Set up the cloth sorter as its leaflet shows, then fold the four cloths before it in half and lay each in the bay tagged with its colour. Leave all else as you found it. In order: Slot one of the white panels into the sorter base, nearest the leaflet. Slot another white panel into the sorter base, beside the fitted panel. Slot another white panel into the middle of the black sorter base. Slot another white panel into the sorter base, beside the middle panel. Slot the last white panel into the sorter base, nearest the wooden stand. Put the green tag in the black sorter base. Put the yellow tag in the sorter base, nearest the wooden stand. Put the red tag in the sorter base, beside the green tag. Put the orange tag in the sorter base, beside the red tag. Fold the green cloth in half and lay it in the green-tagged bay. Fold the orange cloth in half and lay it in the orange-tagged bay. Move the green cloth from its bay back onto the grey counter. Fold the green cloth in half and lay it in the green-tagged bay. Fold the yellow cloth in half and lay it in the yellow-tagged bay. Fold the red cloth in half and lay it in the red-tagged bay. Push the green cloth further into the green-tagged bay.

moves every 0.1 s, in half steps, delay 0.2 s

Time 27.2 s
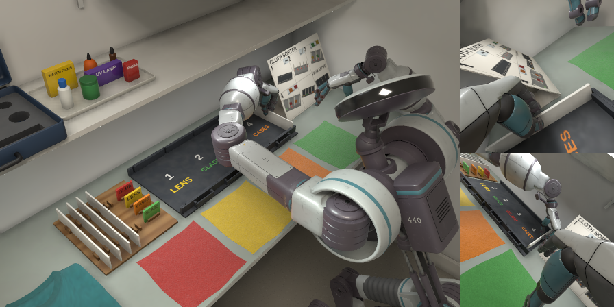C539 R616739630500600500407500536119t521486652i530630654m506630655e725754595 L548768661501600504433503425000t522452653i531432655m506431654e507717531

L500508500
L500510500
L500512500
L500514500
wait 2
L500508500
L500504500
L500500500
L500496500
hold
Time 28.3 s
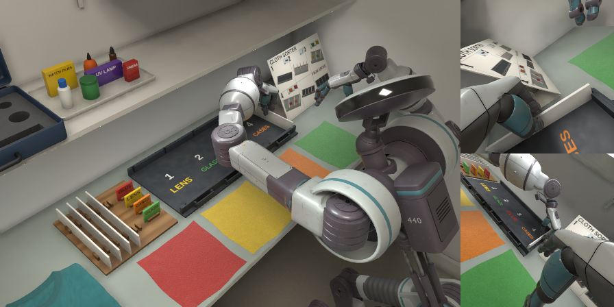C539 R616739630500600500407500536119t521486652i530630654m506630655e725754595 L548768660501600504433503425000t522452653i531432654m506431654e507717531

L500496500
hold
hold
L500502500e500496502
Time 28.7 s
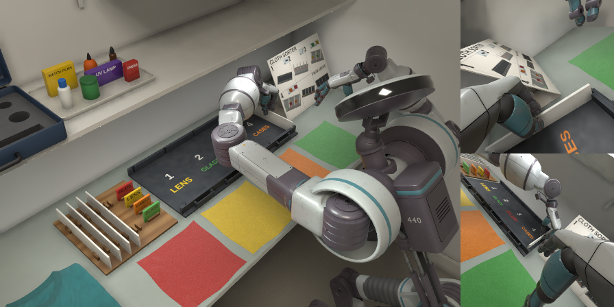C539 R616739630500600500407500536119t521486652i530630654m506630655e725754595 L548767660501600504433503425000t522452653i531432655m506431654e507717531

L500506500e500496502
L500506500
hold
hold
